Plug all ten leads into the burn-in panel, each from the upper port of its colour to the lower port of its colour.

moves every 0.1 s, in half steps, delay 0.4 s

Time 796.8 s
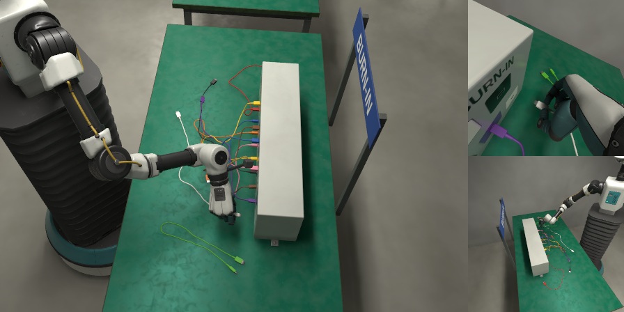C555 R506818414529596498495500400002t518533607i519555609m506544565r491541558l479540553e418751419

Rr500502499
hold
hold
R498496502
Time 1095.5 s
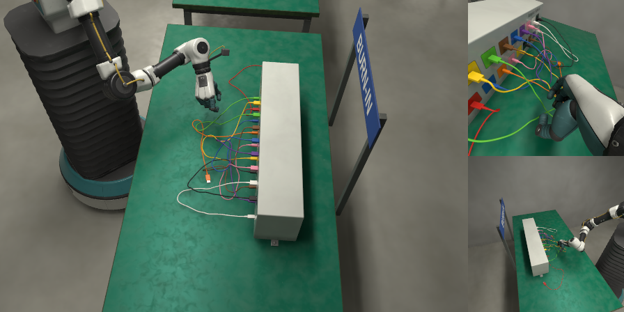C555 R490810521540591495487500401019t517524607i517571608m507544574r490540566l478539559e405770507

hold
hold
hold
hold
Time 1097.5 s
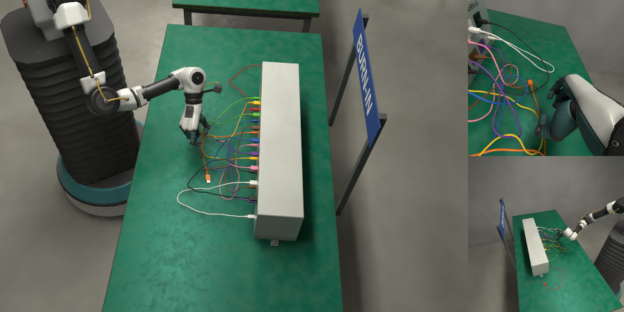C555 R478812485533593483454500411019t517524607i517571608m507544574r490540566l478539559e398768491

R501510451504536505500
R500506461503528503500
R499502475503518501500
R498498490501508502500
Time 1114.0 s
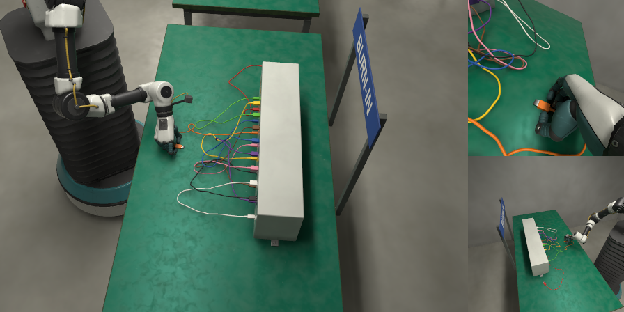C555 R454833492530595495483500401015t518526605i517568607m506544574r490541566l478540559e371771489

Rt500504501
hold
Ri501495500
Rt500503501
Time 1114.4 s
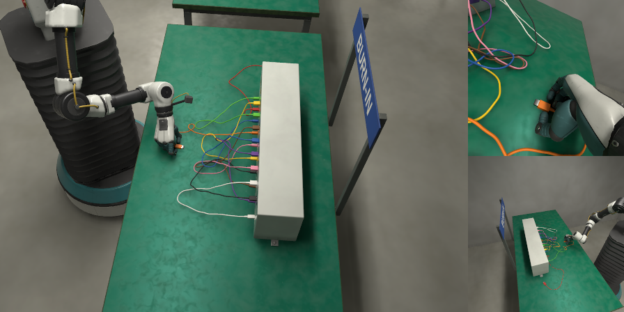C555 R454833492529595495484500401015t518526605i517568607m506544574r490541566l478540559e372771489

Rt499498501i500496501
R498506501i500496501
Ri500496501
Ri500496501
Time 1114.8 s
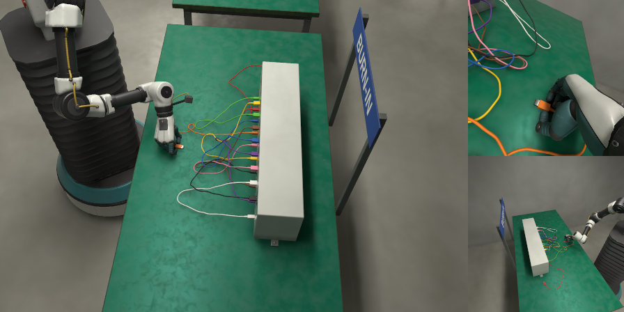C555 R454833492529595495484500401011t518528606i518565607m506544574r490541566l478540559e372771489

Ri500495500
Ri500495500
hold
Rt500502500i501498499
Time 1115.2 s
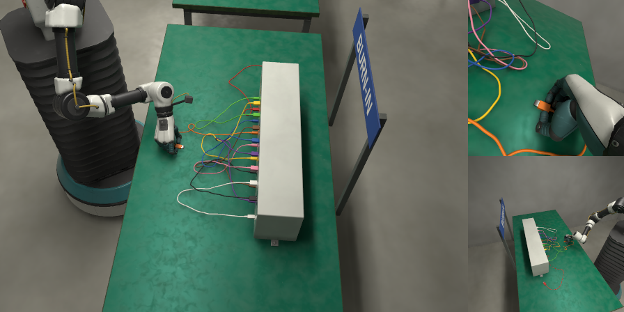C555 R454833491529595495484500401010t518527606i518560608m506544574r490541566l478540559e372771489

Rt501511497i502491495m500500497r500500498l501500498
Rt501518493i503485490r500500497
Rt501519491i503483488m500500497l501500497
R500498500t501519490i504479487m500500497r500500497
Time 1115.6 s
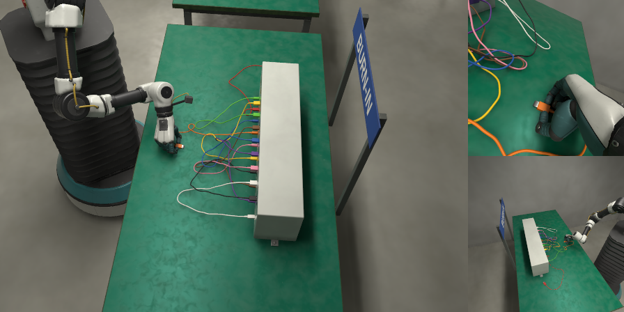C555 R454833491529595495484500401008t518527605i519556607m506544574r490541566l478540559e372771489

R500486500m500500497r500500497l501500498
R506464504i504478485m500500497l500500498
R514442514t500517489i504480485m500500497r500500497l500500498
R533430530500498500500t500512492i504484489m500500497l500500498
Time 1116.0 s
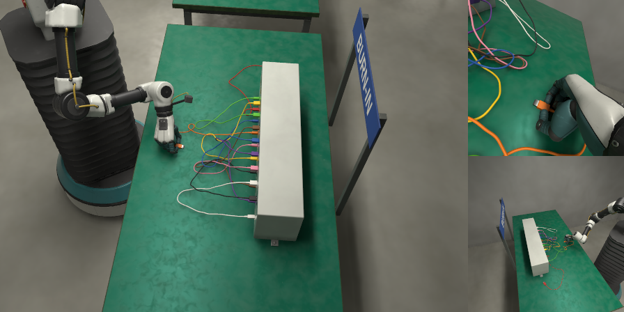C555 R454833492529595495484500401005t519531606i519557608m506544572r490541564l479540558e371771489

R554430546500496500500t499507495i502488492m500500497r500501497l500501498
R574434560500496500500m500500497l500501498
R581442568498496501500m500500497r499501498l500501498
R584452569498496501500m500501498r499501498
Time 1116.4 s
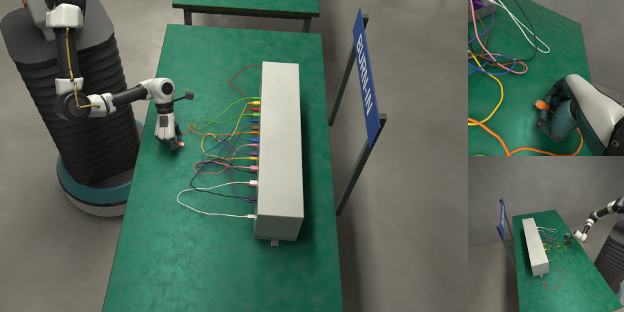C555 R455827492529596495484500401004t519531607i519557609m506544568r490540560l479540555e374768485

R584458569500496500500
R586464570500494500500
R587468572500494500500
R587474574500494500500t499508494i503487491r500501500l500501499
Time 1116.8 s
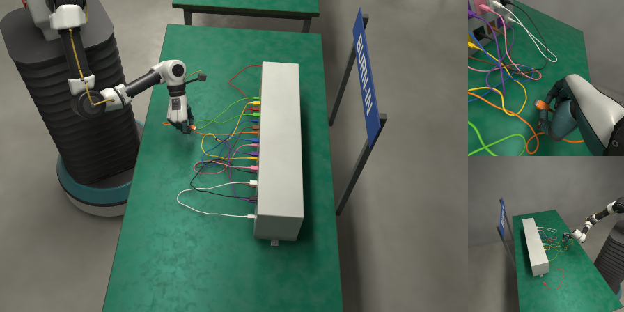C555 R466815501529596496486500401004t519532607i518558609m506544564r491541558l479541552e385775496

R589478573t499507495i503488492
R589488571499496498500t499508494i503487491
R586500570499494498500
R575508564t501510493i498485490
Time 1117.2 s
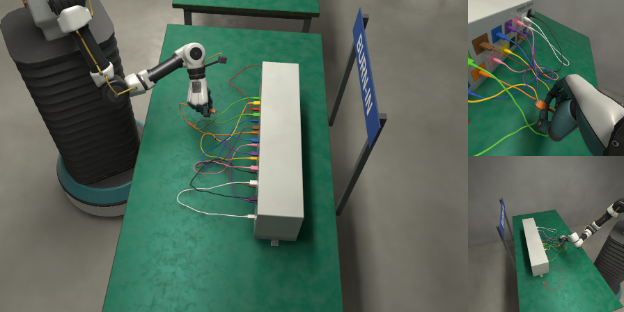C555 R485807517528596497490500401005t519532607i518558609m506545563r490542556l478541551e401782519

R557510549502496499500t501511493i502483489
R535506530t501514492i504481487
R513500512t501516490i504479485
R501498502499500498500t501515491i504480486
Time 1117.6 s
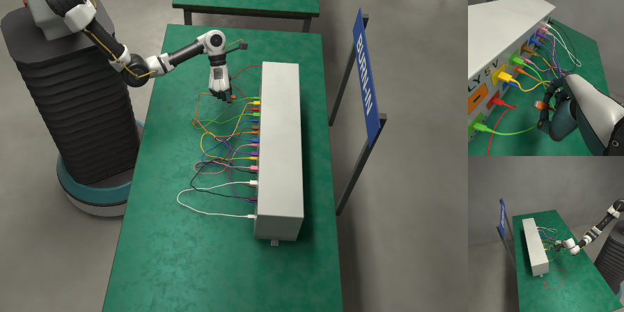C555 R504805531528596497493499400004t517532607i520558609m506545563r490543556l478542551e416778541

Rt500510493i503484489m500501499r500501499
Rt499506495i502487492
hold
hold
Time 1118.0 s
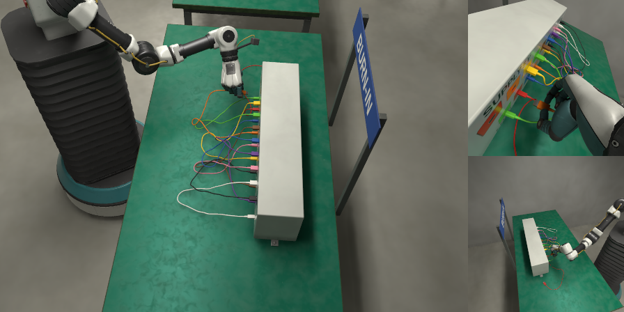C555 R513807539528596499495500400005t518532607i518558609m506545563r490543556l478542551e422774549

R496496500t500506496m500499500
R495494498
hold
hold
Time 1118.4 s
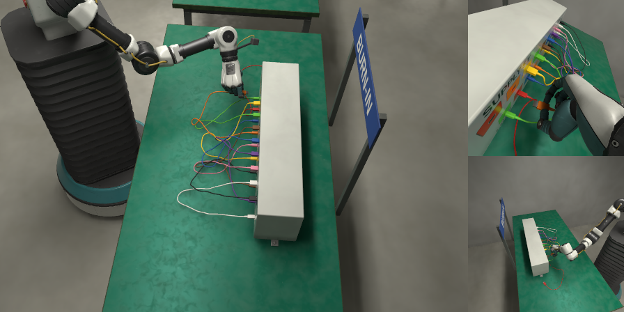C555 R513807538528596498495500400005t518532607i521558609m506546562r490543555l478542550e422774549

hold
hold
hold
R509494501500504494500
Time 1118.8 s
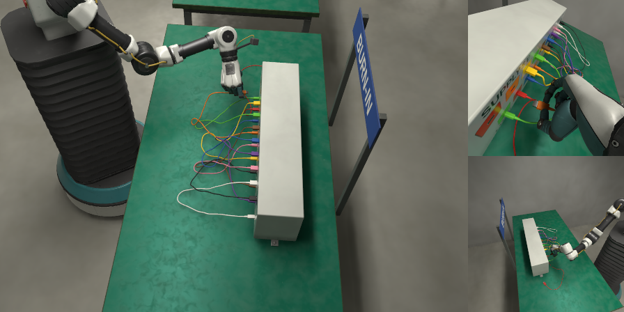C555 R512807538529596498495500400004t518532607i521558609m506545562r490543555l478542550e422774548

R522492500500510487500
R530490500500512483500
R530490500500512483500
R529490498500512483500t502506496
R527490498500512483500
R519494499500508489500
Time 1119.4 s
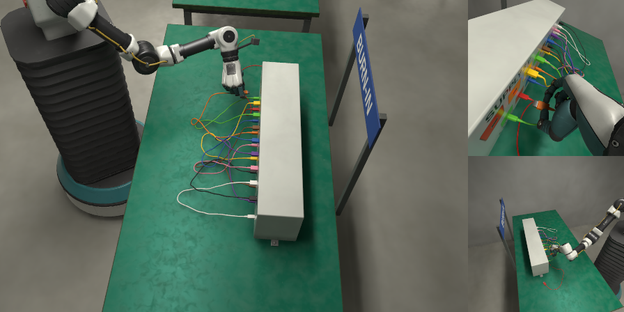C555 R515806538532595497492500400004t518532607i521558609m506545562r490543555l478542550e423773549

R513494501500504494500
hold
hold
hold
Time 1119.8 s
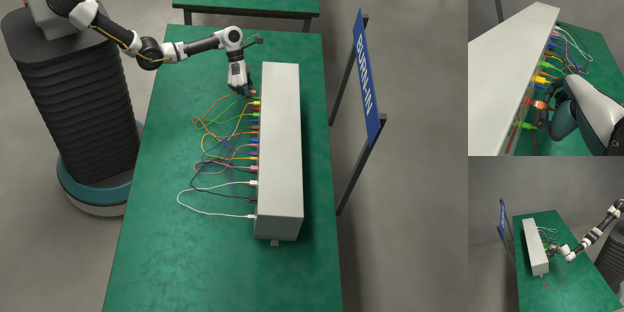C555 R521805537541591494484501401004t518532607i521558609m506545562r490543555l478542550e427770551

hold
hold
R498496501
hold
R500496500
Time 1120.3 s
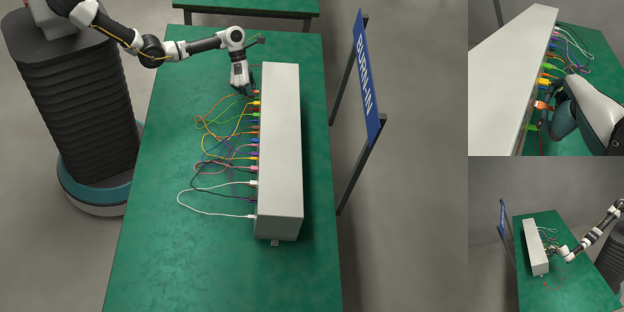C555 R524805537545589493481502402004t519532607i521558609m506545562r490543555l478542550e428769552

hold
R500496500
hold
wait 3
R498494501499498503500
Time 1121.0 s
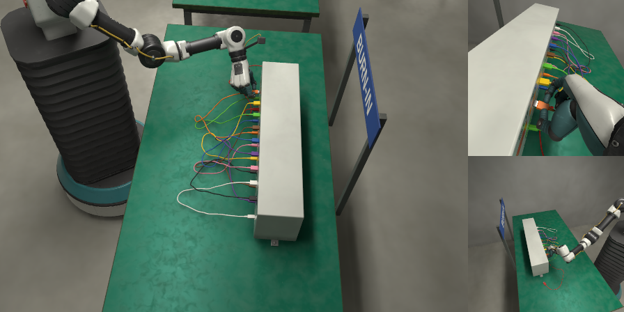C555 R524805537545589493482502402004t519532607i521558609m506545562r490543555l478542550e428768552

R498494501499498509500
R500492500502498510500
R500492500504498511500
R500492500504498511500
R500492500502498512500t502507496i500486491m500500501
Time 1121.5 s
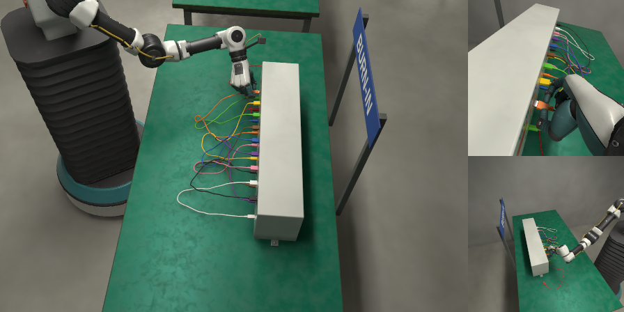C555 R524805537544589493482501402004t519532607i521558609m506545562r490543555l478542550e428768552

R500494500502498510500t502506496i500487491
R498494501501500508500
R497494499t501509494i503486491
R497494497501500502500t501511493i504485490
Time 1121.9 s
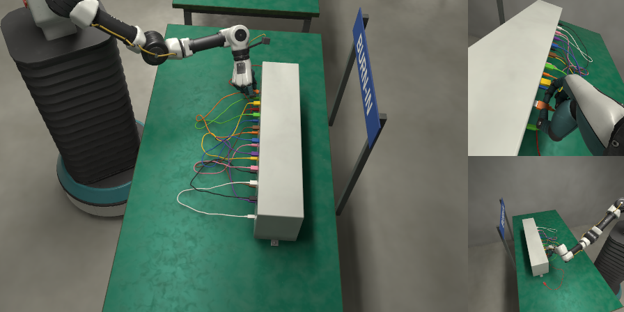C555 R524804537536593496483502401004t519532607i521558609m506545562r490543555l478542550e431765553

Rt500513492i504483489
R497496497t500515491i504481487
Rt501517489i505480485
Rt501518488i505479484
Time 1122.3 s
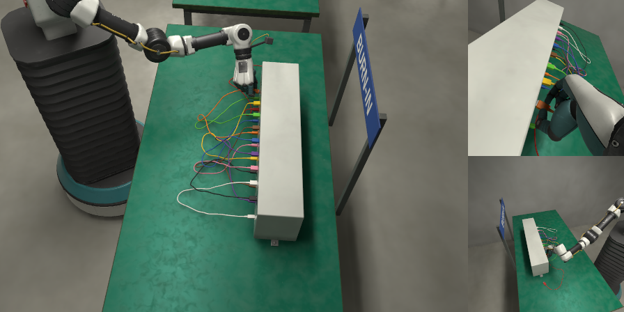C555 R525804538532595497484502401005t521531607i518557609m506545563r490543555l478542550e433763553

hold
hold
hold
hold
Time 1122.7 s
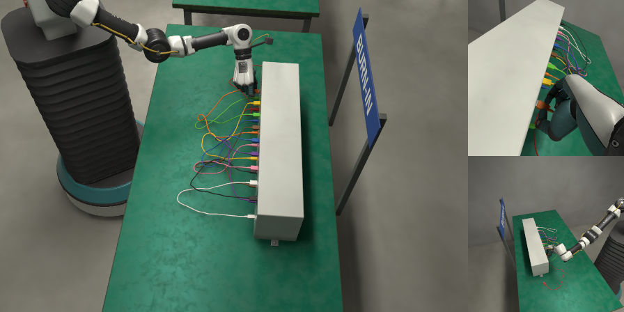C555 R524804538531595497484502401005t521531607i518557609m506545563r490543555l478542550e433763553

hold
R499496496500498500500
R499496496500496500500
R499496496500494500500
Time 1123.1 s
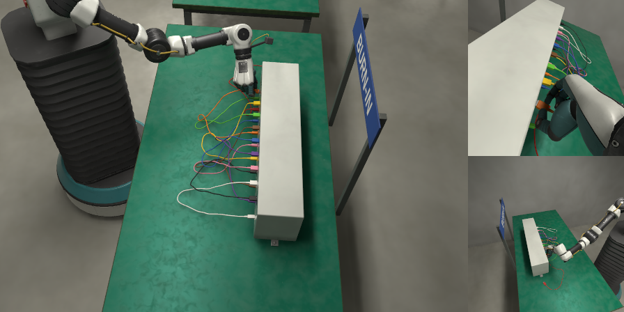C555 R525804538531595497484502401005t521531608i518557609m506545563r490543555l478542550e433763553

R500496496499492503500t499518488
R500496496501492502500
R500494496501492502500
R501494497501494502500
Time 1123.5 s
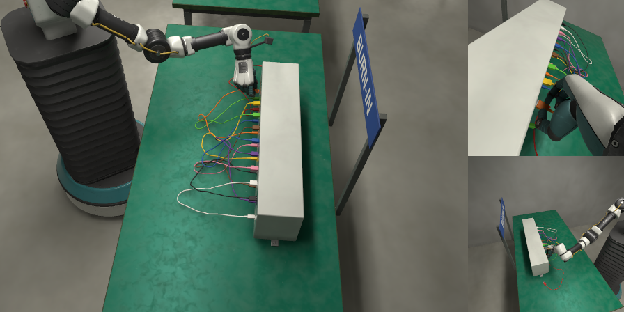C555 R525804538531595498486502401005t521531608i518557609m506545563r490543555l478542550e433763553

R501496497501494502500
hold
hold
hold
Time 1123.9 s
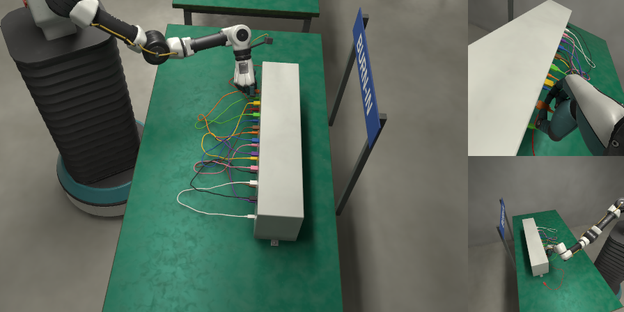C555 R525804537529596500492502400005t520532608i518557609m506545563r490543555l478542550e433764552

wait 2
R499496498503500501500
R499494498503498501500
R501496497501496497500
R501496497497496497500
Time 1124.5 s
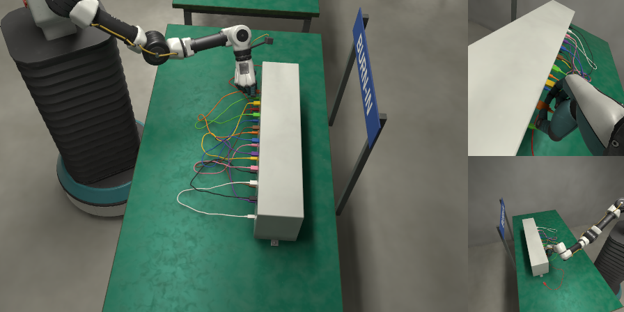C555 R525804537529596501495503400005t520532608i518557609m506545563r490543555l478542550e433764551

R502496499493500498500
R503494501493504503500
R503494501500504504500
R504494500504502505500
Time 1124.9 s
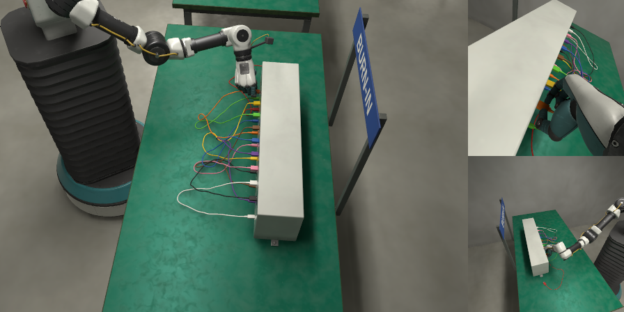C555 R525804537528596503496504400005t520532608i518557609m506545563r490543555l478542550e432764551

R504496499504500500500
R502496499502500495500
Rt500518487
hold
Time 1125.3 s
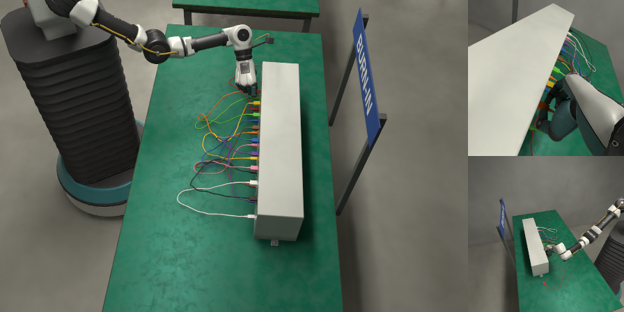C555 R525804537527596499495501400005t519532608i518558609m506545563r490543555l478542550e434763552

hold
hold
hold
hold
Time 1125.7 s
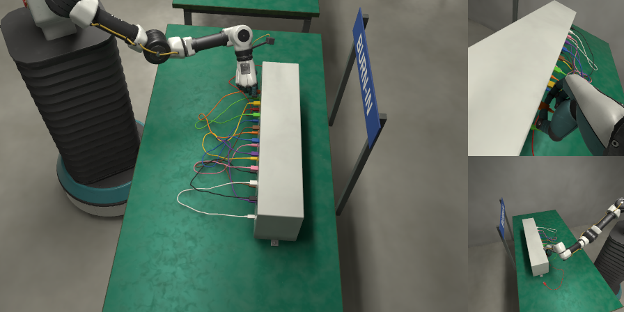C555 R526804537528596501495503400005t519532608i518558609m506545563r490543555l478542550e434763551

R502496499501498497500
R502496499503498497500
R503496501500500496500
R503496501497502497500
R505494502496502500500
